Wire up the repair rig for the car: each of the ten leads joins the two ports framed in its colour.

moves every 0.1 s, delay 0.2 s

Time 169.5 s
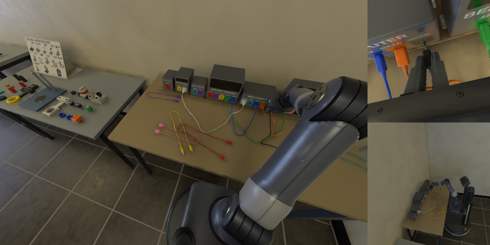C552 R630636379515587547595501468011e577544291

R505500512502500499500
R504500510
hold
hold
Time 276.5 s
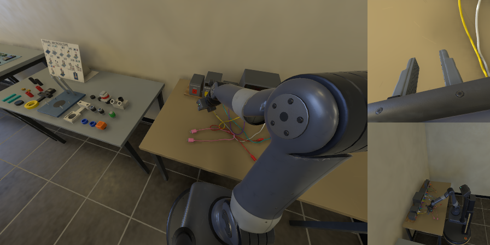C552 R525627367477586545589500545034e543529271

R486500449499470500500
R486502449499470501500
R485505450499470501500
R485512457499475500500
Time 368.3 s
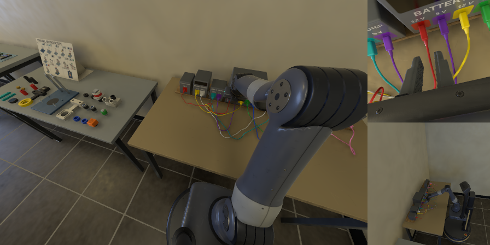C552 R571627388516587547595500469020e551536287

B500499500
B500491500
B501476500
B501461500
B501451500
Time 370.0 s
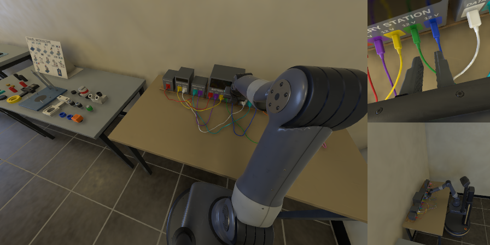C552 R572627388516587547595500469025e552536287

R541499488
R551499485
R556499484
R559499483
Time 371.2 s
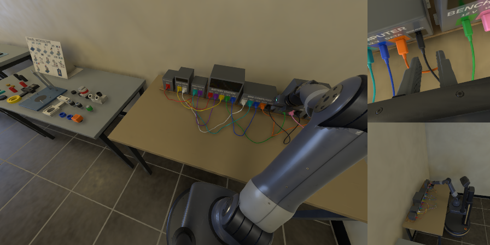C552 R640627369515587547595500469025e579542284

R558499484
R557499484500500500500
R557500484
R553501487
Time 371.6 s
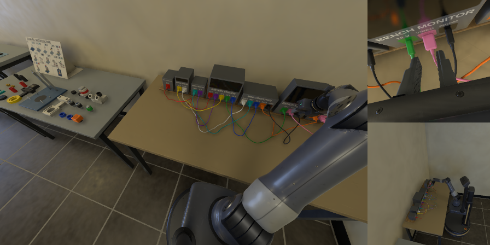C552 R665626362515587547595500470025e594550285

R547502490
R533504495
R521506500
R510504502
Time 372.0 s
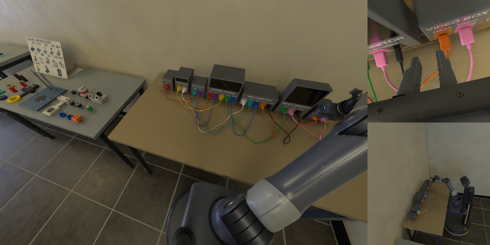C552 R684627358515587547595500470025e606562286

hold
hold
hold
hold
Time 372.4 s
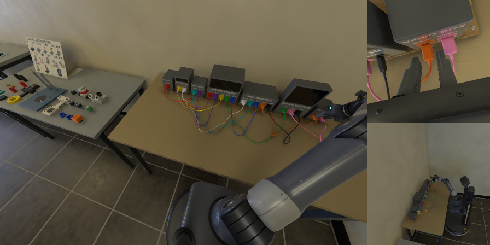C552 R688629358515587547595500470025e608565286

hold
R497498499
hold
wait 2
R501505505501500500500
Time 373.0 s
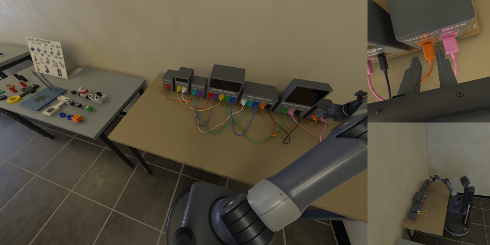C552 R687629358515587547595500470025e608565286

R502511509
R502513508
R501511504
R500508501
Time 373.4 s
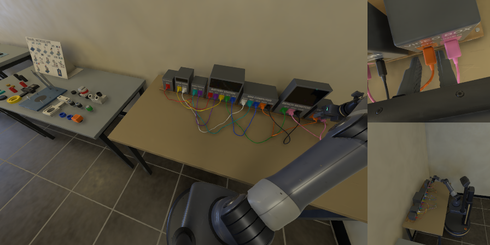C552 R688633361515587548595500470025e609568288

R499505500
hold
hold
R500498499500499499475
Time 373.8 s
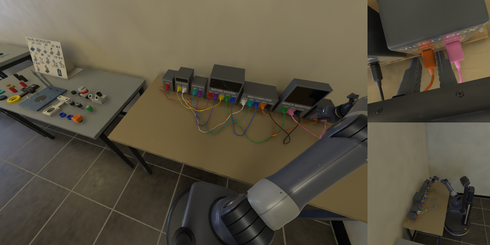C552 R688635362515587548595500470025e610569289

hold
hold
hold
hold
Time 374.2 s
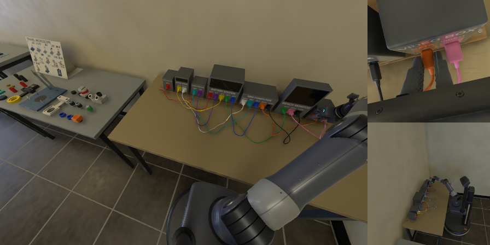C552 R689635361515587548595500470017e610569289

hold
R498499499
R498499498
hold
R498499497
R498499497500500501500
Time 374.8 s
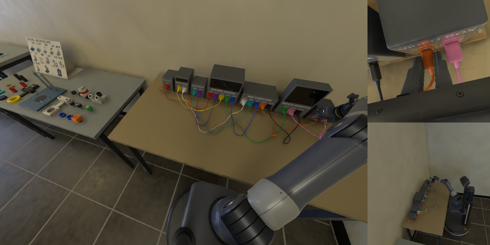C552 R689635361516586548595500470017e610569288

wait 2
R499499499500500500500
R500499501
R501499504500501500500
R502499506
R503499509502500499500
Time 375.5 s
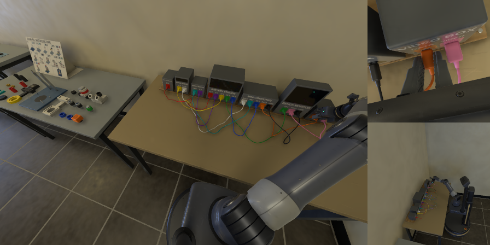C552 R689635362515587547595500469017e610569289

R503500511503500498500
R503500510
hold
R502499505502500499500
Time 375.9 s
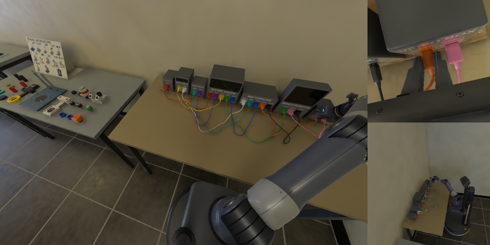C552 R689635363515587547595500469017e611570290

R501499501501500499500
R500499499
R499499499
R499499499
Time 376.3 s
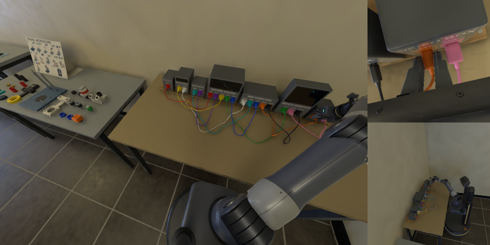C552 R689635362515587547595500469017e610569289

R499499499500500500500
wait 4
R499499497
hold
hold
R499499497499500500510
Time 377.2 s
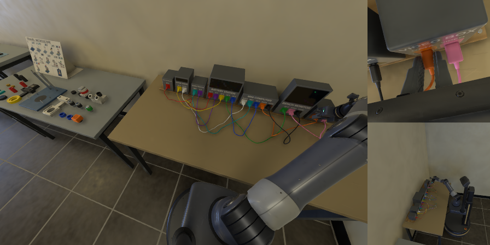C552 R689635362516586548595500469017e610569288

R499499497499500500509
hold
hold
R498496497
R496489492
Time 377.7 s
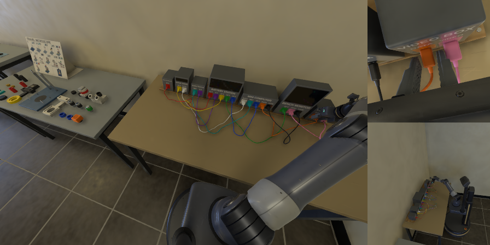C552 R689635361516587547595499469026e610569289

R492482483
R487478474
R482477465
R479477459
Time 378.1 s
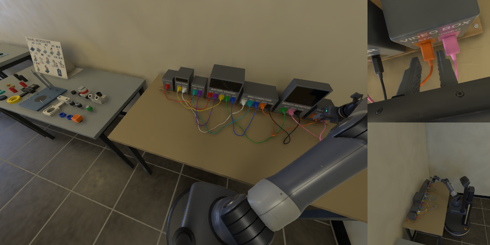C552 R686630356516587547595499469026e606560284

R477477455
R476478454
R477480456
R479483460
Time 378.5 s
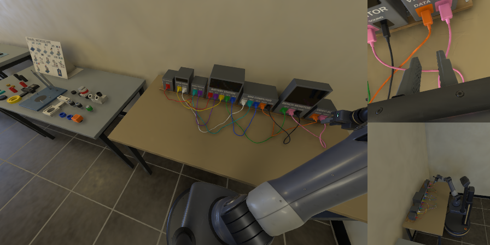C552 R677621338516586548595499469026e594545272

R482485467
R487489476
R492494485
R497497494
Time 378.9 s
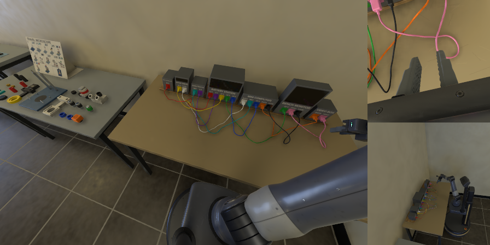C552 R669614323516586548595499469026e585537264

hold
hold
R499500500
hold
